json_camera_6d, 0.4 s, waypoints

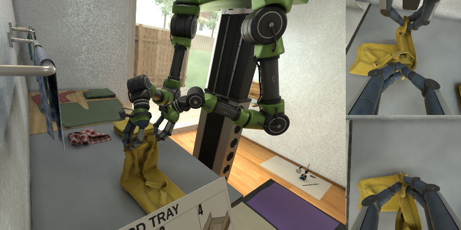R -164 116 686, -36 93 12, -67 -35 66, 1, tips 0 -11 145, 12 7 147, -12 7 147. L -69 93 773, -52 85 -8, -67 -35 66, 0, tips 0 4 145, 12 -6 147, -12 -7 145. Base. Camera 1382, 12 -93 -36
{"right": {"position": [-0.164, 0.116, 0.686], "rotation": [-0.651, -0.154, -0.743, -0.669, -0.347, 0.658], "gripper": 0.001, "thumb": [0.000, -0.011, 0.145], "index": [0.012, 0.007, 0.147], "middle": [-0.012, 0.007, 0.147]}, "left": {"position": [-0.069, 0.093, 0.773], "rotation": [-0.535, -0.392, -0.749, -0.668, -0.347, 0.659], "gripper": 0.000, "thumb": [0.000, 0.004, 0.145], "index": [0.012, -0.006, 0.147], "middle": [-0.012, -0.007, 0.145]}, "base": [0.000, 0.000, 0.000]}

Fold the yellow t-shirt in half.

{"right": {"position": [-0.157, 0.118, 0.680], "rotation": [-0.655, -0.146, -0.741, -0.669, -0.344, 0.659], "gripper": 0.000, "thumb": [0.000, 0.020, 0.126], "index": [0.012, -0.019, 0.132], "middle": [-0.012, -0.018, 0.132]}, "left": {"position": [-0.062, 0.096, 0.767], "rotation": [-0.531, -0.397, -0.749, -0.668, -0.347, 0.658], "gripper": 0.001, "thumb": [0.000, -0.027, 0.123], "index": [0.012, 0.021, 0.132], "middle": [-0.012, 0.014, 0.134]}, "base": [0.000, 0.000, 0.000]}
